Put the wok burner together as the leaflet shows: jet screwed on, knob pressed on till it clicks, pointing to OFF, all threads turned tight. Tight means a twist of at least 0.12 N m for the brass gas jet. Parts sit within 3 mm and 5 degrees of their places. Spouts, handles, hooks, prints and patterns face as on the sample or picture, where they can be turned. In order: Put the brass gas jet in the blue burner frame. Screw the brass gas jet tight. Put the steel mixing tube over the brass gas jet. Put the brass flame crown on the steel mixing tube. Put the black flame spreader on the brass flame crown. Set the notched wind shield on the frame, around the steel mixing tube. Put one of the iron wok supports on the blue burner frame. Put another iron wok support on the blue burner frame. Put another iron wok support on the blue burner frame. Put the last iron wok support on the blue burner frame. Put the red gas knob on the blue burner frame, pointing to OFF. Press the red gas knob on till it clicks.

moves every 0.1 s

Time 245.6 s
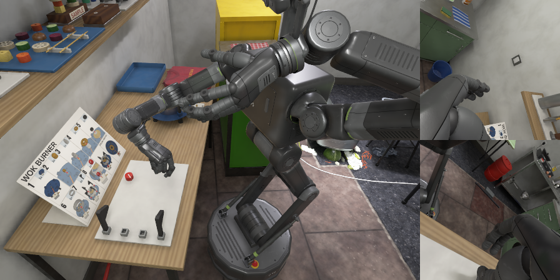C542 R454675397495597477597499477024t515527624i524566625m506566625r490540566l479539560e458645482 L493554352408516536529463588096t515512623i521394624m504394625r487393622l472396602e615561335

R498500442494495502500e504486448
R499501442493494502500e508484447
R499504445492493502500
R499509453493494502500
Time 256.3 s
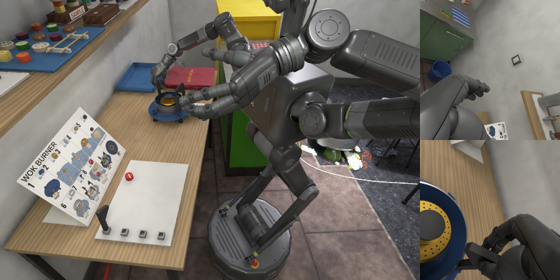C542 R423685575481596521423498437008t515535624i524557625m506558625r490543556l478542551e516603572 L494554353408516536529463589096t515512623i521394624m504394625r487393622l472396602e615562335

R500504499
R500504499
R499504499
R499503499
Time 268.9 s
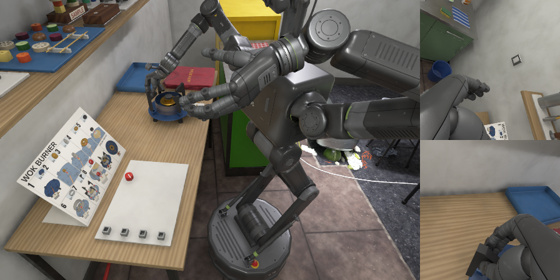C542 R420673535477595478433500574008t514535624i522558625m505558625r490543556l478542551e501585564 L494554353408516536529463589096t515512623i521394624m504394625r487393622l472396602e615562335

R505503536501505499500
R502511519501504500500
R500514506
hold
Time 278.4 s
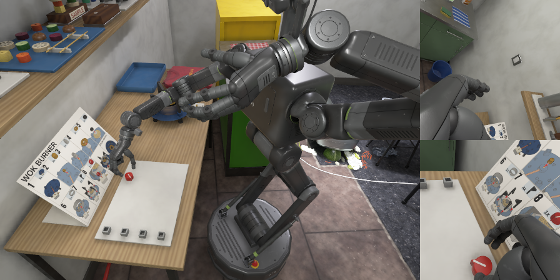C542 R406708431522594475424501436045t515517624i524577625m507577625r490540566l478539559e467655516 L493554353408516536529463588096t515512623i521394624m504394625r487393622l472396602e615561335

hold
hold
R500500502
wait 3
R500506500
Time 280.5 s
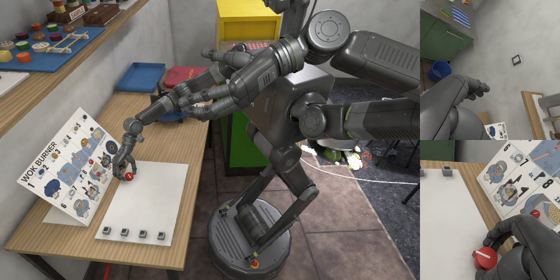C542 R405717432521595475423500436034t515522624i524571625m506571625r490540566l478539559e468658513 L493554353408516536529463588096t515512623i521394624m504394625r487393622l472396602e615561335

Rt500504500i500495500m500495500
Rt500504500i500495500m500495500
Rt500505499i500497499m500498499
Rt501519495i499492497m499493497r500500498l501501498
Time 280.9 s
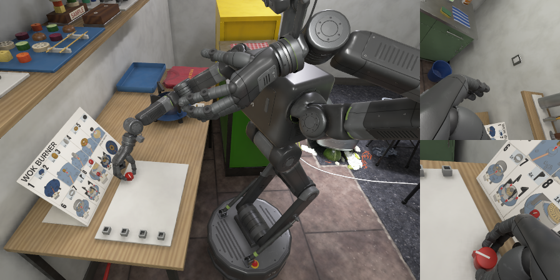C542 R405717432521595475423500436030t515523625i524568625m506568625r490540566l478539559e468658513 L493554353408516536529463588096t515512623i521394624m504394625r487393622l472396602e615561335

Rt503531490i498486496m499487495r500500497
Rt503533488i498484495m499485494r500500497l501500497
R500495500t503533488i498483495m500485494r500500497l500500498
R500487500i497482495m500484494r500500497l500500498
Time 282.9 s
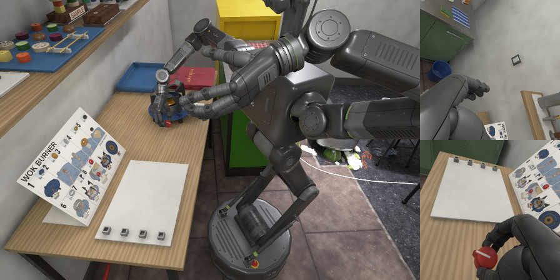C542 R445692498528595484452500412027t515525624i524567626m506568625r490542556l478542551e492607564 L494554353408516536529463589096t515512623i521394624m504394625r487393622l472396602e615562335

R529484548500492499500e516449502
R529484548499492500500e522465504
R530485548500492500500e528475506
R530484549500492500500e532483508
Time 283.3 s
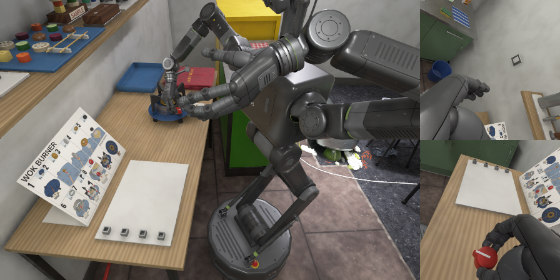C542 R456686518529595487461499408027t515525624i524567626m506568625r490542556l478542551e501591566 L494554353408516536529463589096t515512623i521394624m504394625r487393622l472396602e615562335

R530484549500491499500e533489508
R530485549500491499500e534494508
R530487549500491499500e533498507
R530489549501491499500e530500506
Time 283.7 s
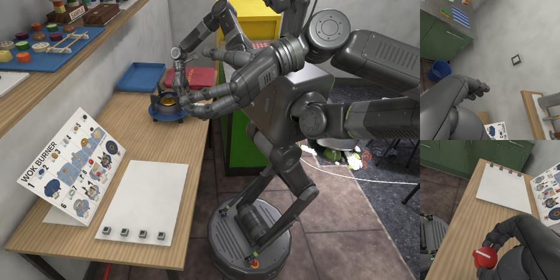C542 R468681538530595490472498404027t515525624i524567626m506568625r490542556l478542551e514587569 L494554353408516536529463589096t515512623i521394624m504394625r487393622l472396602e615561335

R529499546501490499500
R525514541501489499500
R518529529500490499500
R508538514500492500500
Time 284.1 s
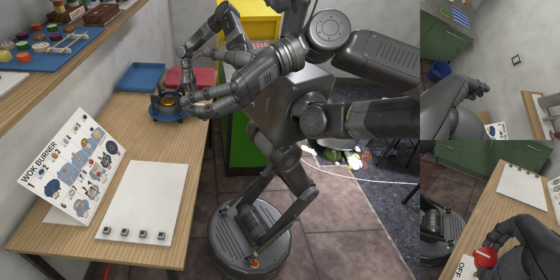C542 R478687553532595494484498401027t515525624i524567626m506568625r490542556l478542551e517590570 L494554353408516536529463589096t515512623i521394624m504394625r487393622l472396602e615561335

R502538503501494500500
R499531498501495500500
R499520498
R499509498
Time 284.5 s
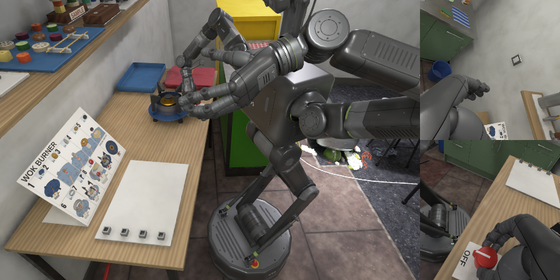C542 R478699553532595496490499401027t515525624i524567626m506568625r490542556l478542551e510597570 L493554353408516536529463589096t515512623i521394624m504394625r487393622l472396602e615561335

hold
hold
hold
hold
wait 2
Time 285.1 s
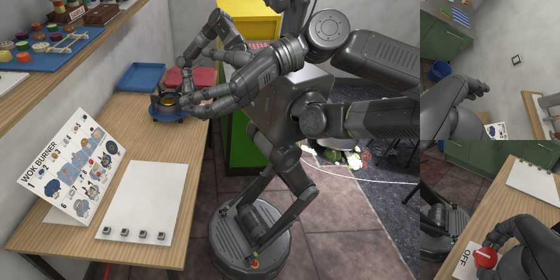C542 R478699553532595496490499401027t515525624i524567626m506568625r490542556l478542551e510597570 L493554353408516536529463589096t515512623i521394624m504394625r487393622l472396602e615561335

R499498498
hold
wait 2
R499500498500499500500
R499502498501499499500
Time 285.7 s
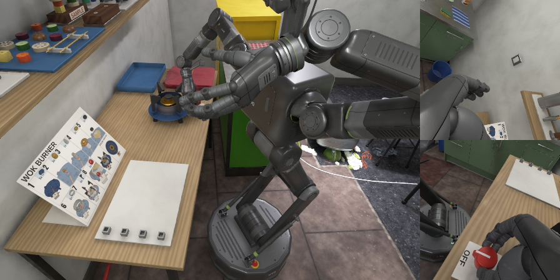C542 R477699553532595496491499400027t515525624i524567626m506568625r490542556l478542551e510597570 L494554353408516536529463589096t515512623i521394624m504394625r487393622l472396602e615561335

R499504498501498499500
R499504499501499499500
R499504499501499499500
R500504500
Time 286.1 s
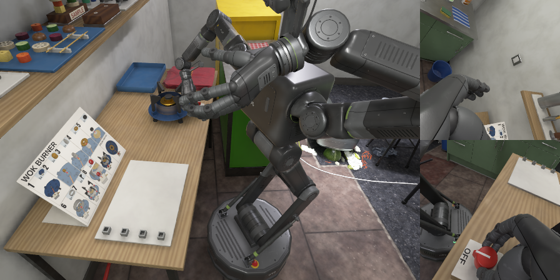C542 R477701553533594498492500400027t515525624i524567626m506568625r490542556l478542551e508599570 L494554353408516536529463589096t515512623i521394624m504394625r487393622l472396602e615561335

R500504499
R500505499
R499505498
R499504498
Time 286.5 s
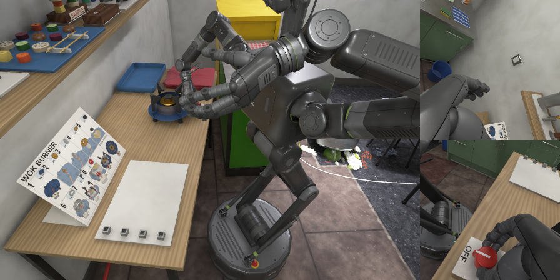C542 R477703553533594498492501400027t515525624i524567626m506567625r490542556l478542551e507600570 L494554353408516536529463589096t515512623i521394624m504394625r487393622l472396602e615561335

R499503499
hold
hold
R500499499
hold
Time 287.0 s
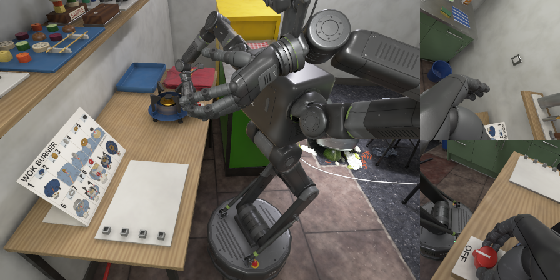C542 R477704553533594498492501400027t515525624i524567626m506567625r490542556l478542551e507600570 L494554353408516536529463589096t515512623i521394624m504394625r487393622l472396602e615561335

hold
hold
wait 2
Rt502520494i498489496m500490496r500501500
R499498498t500503500i500498500m500498500r500501500
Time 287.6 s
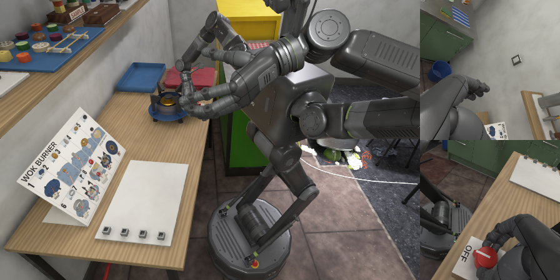C542 R477704553533594498492501400027t515525624i524568626m506567625r490542556l478542551e507600570 L494554353408516536529463589096t515512623i521394624m504394625r487393622l472396602e615561335

Rt500499500i500501500m500501500r500499500
Rt500499500i500502500m500502500r500499500
R500499499t500499500i500502500m500502500
R500498499i500503500m500503500
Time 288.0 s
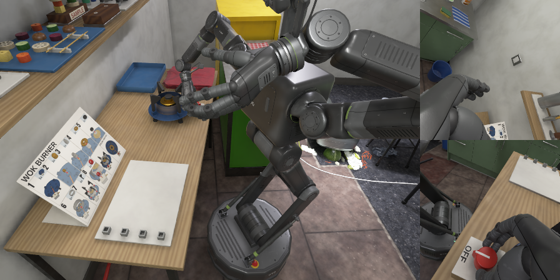C542 R477703553533594498492501400033t515522625i524570626m506570625r490542556l478542551e507600570 L494554353408516536529463589096t515512623i521394624m504394625r487393622l472396602e615561335

R500491499t500494500i500506500m500507500r500499502l500499502
R499484498t500493500i500508500m500509500r500499504l500499503
R499484493m500505500l501498506
R498489489t500498500r500499506l500499504
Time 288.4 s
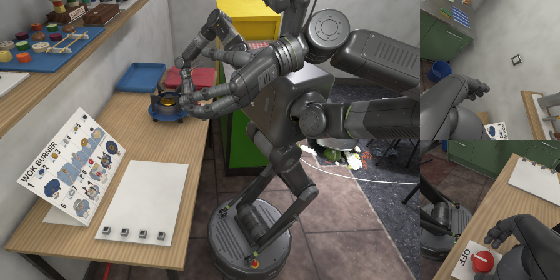C542 R477699552533594498492501400047t515516625i524577626m506578626r490541560l478540554e509598570 L494554353408516536529463589096t515512623i521394624m504394625r487393622l472396602e615561335

R499494490
R499497495r500500504l500500502
Rr500500502
Rr500500502
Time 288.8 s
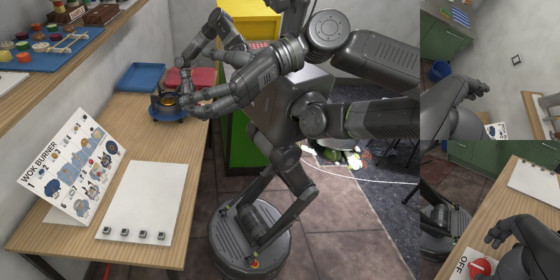C542 R477698550533594498492501400047t515516625i524578626m506578626r490540565l478540558e510597570 L494554353408516536529463589096t515512623i521394624m504394625r487393622l472396602e615561335

Rl500500502
hold
R499499498
R499499496l501499501
R499500494
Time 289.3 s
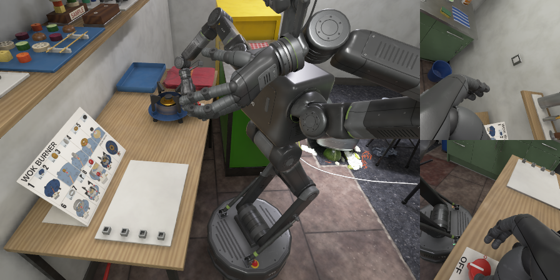C542 R477698549533594498492501400047t515516625i524578626m506578626r490540566l479539560e510597570 L494554353408516536529463589096t515512623i521394624m504394625r487393622l472396602e615561335

R499500493
R499500493
R499500493
R499500492
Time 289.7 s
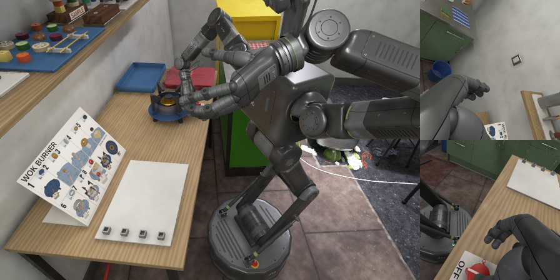C542 R477698547533594498492501400047t515516625i524578626m506578626r490540566l479539560e510597570 L494554353408516536529463589096t515512623i521394624m504394625r487393622l472396602e615561335

R499500492
R499500493
R499502495
R499504497
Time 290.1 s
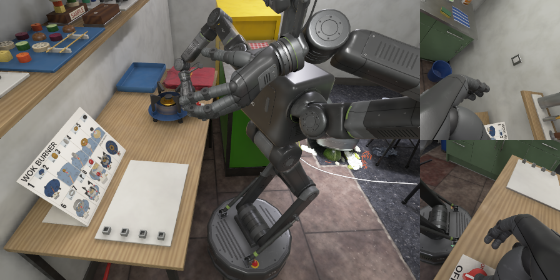C542 R477699545533594498492501400047t515516625i524578626m506578626r490540566l479539560e509597570 L494554353408516536529463589096t515512623i521394624m504394625r487393622l472396602e615561335

R499505498
R500507499
R500509499
R501510500
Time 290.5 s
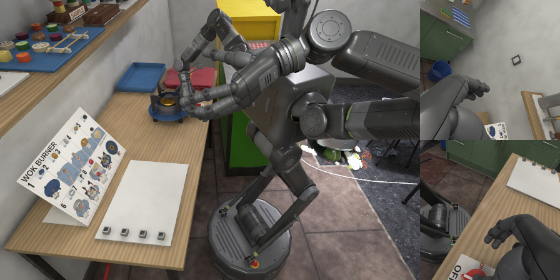C542 R476700545533594499492502400049t517514624i524578626m506578626r490540566l479539560e508598570 L494554353408516536529463588096t515512623i521394624m504394625r487393622l472396602e615561335

R501512500t497502500
R502514500t496503500
R503516500t495503500
R498501501500500500500
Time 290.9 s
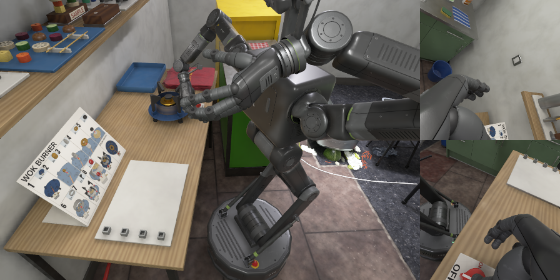C542 R476700545533594501492504400049t519514624i524578626m506578626r490540566l479539560e508598570 L494554352408516536529463588096t515512623i521394624m504394625r487393622l472396602e615561335

Rt493504501
R498500501t493504501
Rt496502500
hold
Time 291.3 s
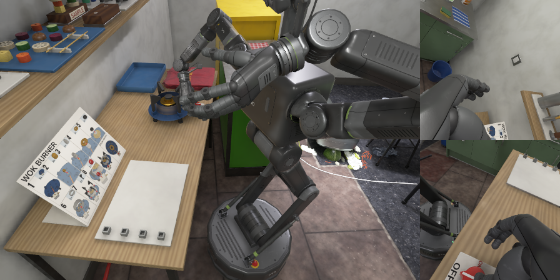C542 R475700545533594501492504400046t515517625i524578626m506578626r490540566l479539560e509598570 L494554353408516536529463589096t515512623i521394624m504394625r487393622l472396602e615561335

hold
R500498499t497500500
R500494500
R499494500
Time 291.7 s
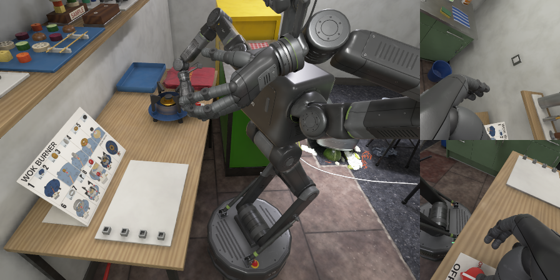C542 R475699545533594501492504400046t512517625i524578626m506578626r490540566l479539560e509597570 L493554353408516536529463589096t515512623i521394624m504394625r487393622l472396602e615561335

Rt502499500
hold
hold
R500488498t501495500i500504500m500505500
R500476499t501490500i500510500m500510500
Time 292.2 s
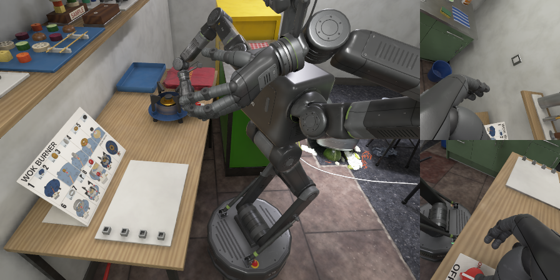C542 R475697545533594500492503400049t514515625i524579626m506579626r490540566l479539560e510597570 L494554353408516536529463589096t515512623i521394624m504394625r487393622l472396602e615561335

R500463504t501489500i500510500m500511500
R501458510
R502457522
R503461532
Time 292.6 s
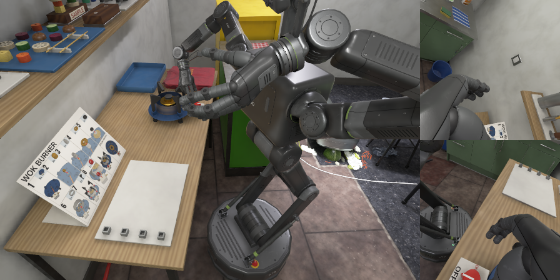C542 R476682550532595501492503400069t515505625i524589626m506589626r490540566l479539560e518590570 L494554353408516536529463589096t515512623i521394624m504394625r487393622l472396602e615561335

R503469538
R503477537
R503485531
R502489524
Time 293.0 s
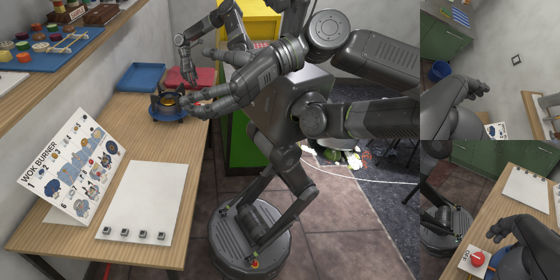C542 R477673563532595500492503400070t515504625i524589626m506589626r490540566l479539560e521587570 L494554353408516536529463589096t515512623i521394624m504394625r487393622l472396602e615561335

R501493513
hold
hold
hold
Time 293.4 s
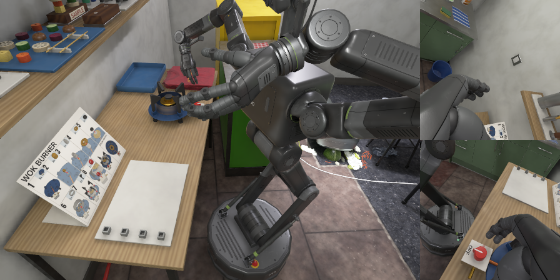C542 R478671568533594500492503400070t515504625i524589626m506589626r490540566l479539560e521587570 L494554353408516536529463589096t515512623i521394624m504394625r487393622l472396602e615561335

hold
hold
hold
hold
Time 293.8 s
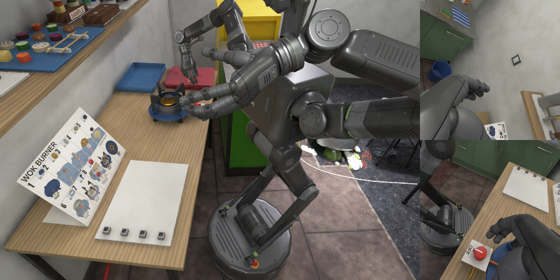C542 R478671568533594500492503400070t515504625i524589626m506589626r490540566l479539560e521587570 L494554353408516536529463589096t515512623i521394624m504394625r487393622l472396602e615561335

hold
hold
hold
hold
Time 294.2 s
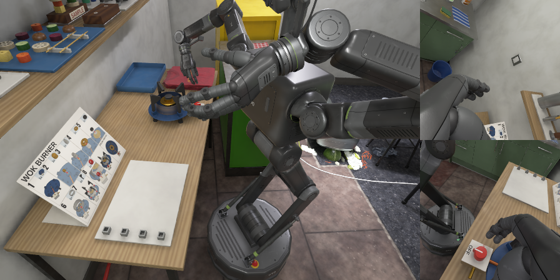C542 R478671568533594500492503400070t515504625i524589626m506589626r490540566l479539560e521587570 L494554353408516536529463589096t515512623i521394624m504394625r487393622l472396602e615561335

done
